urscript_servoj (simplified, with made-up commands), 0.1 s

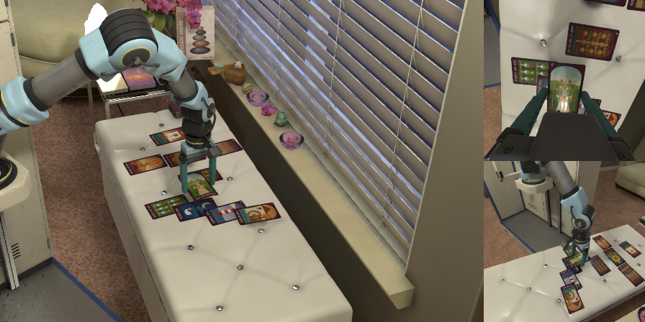R joints 40 53 32 105 -45 35 -53, 663 -283 67, 1 0 -100, 95 -30 1, 69. Torso joints 365. Camera -336 -1410 1209, 59 57 -58, 71 -70 3
servoj([0.7053, 0.9168, 0.5527, 1.8307, -0.7880, 0.6187, -0.9310])
rq_move(36)
set_torso([0.365])

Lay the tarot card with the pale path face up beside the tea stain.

servoj([0.8060, 0.9004, 0.5426, 1.8703, -0.7875, 0.6002, -1.0045])
rq_move(40)
